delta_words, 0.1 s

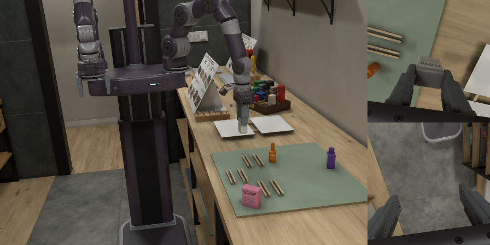R -374 389 1480, 0 100 0, 99 0 13, 94. L 207 557 1525, -1 100 -1, -19 1 98, 41. Base. Camera 705, -2 34 94, 100 7 0

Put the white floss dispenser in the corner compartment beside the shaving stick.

R right 0 tipaway 0 L right 30 up 4 away 46 tipaway 1 ccw 1 close 6 B500500500
